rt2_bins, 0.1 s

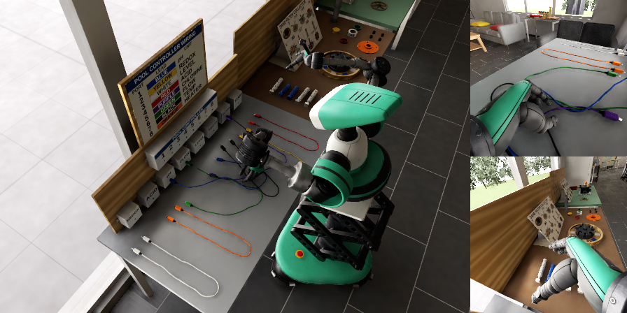R 495 -399 264, 70 1 -71, 0 -100 0, 96, tips 15 -12 123, 21 106 124, 4 106 125, -13 107 122, -28 104 102. L 437 184 17, 41 44 -80, 73 -68 0, 13, tips 15 -27 125, 15 -67 126, 7 -44 74, -10 -40 66, -21 -39 59. Base. Camera -14 975 1353, 32 -52 -79, -85 -53 0

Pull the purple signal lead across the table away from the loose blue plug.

0 128 128 128 128 128 128 0 128 128 128 128 128 128 128 128 128 128 128 128 128 128 128 128 128 127 128 128 128 220 128 128 128 128 128 128 128 128 128 128 128 128 128 128 128 128 128 128
